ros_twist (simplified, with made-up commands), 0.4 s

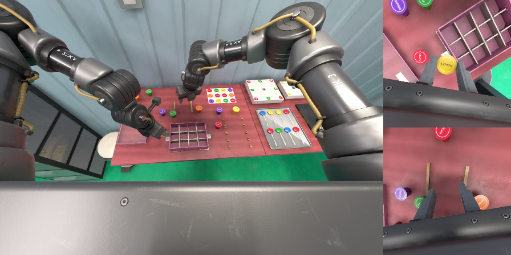R 593 32 79, 27 21 -94, 38 -92 -9, 45. L 392 130 101, 25 -22 -94, -66 -76 0, 36. Base. Head 0 60. Camera 118 0 598, 50 0 -86, 0 -100 0

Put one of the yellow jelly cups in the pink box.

right_twist: {linear: {x: 0.213, y: -0.031, z: -0.009}, angular: {x: 0.11, y: -0.41, z: 0.31}}
right_gripper: {position: 0.045}
left_twist: {linear: {x: -0.050, y: -0.161, z: -0.019}, angular: {x: 0.00, y: 0.00, z: 1.33}}
left_gripper: {position: 0.035}
cmd_vel: {linear: {x: 0.000, y: 0.000}, angular: {z: 0.000}}
head: {pan: 0.00, tilt: 0.00}
